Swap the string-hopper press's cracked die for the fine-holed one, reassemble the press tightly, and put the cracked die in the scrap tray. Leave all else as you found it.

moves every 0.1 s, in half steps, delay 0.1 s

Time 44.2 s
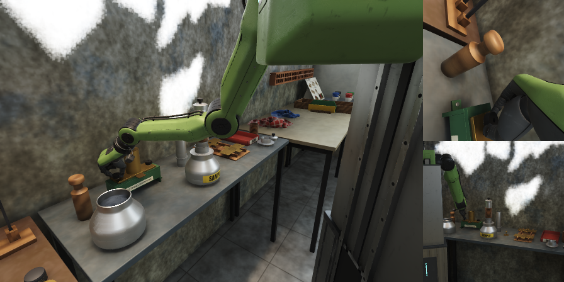C520 R416593431496590544400500491008t517532623i515565624m507545564r490541557e511535401

R497500495514484503500
hold
R496498498501498502500
hold
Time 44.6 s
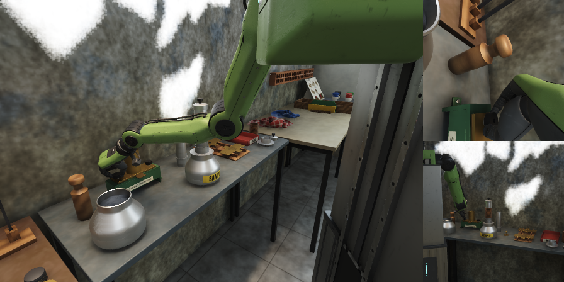C520 R416594430491586550402500482009t516531623i515565624m507545563r490542556e514536400

Rt503534484i507464482r500501500
R496498498500500500500t501513496i502487496r500501500
Rt500499500i500501500r500499500
Rt500499500i500503500r500499500
Rt500498499i500504500
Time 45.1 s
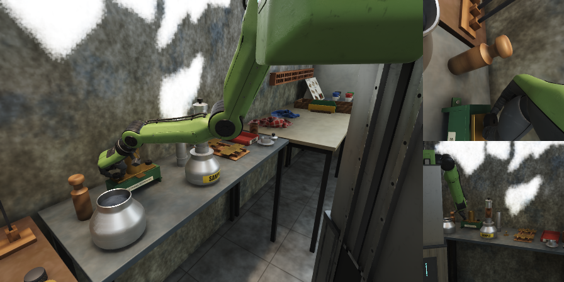C520 R416593430490586550402500481013t516528624i515566624m507545563r490542556e514536400

Rt500498499i500504500
Rt500493500i500505501m500499505r500499504
Rt500493501i500502501m500498507r500499505
R500500500497502499500t500492501i500505501m500498507r500499505
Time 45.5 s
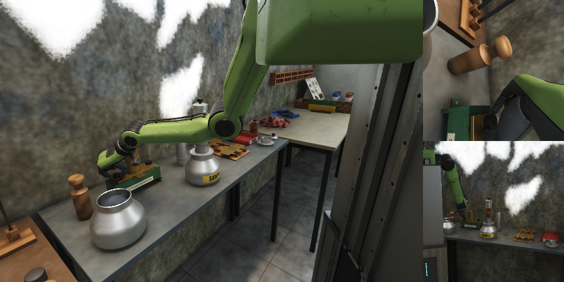C520 R415593430490586550402500481020t516523623i515571625m507544566r490541558e514536400

R499500503492512498500t499491500i500508500m500500506r500499506
R498498504482522498500t499494500i500508500r500499505
R497498507477532498500m499500503
R496498508474536498500r500500502
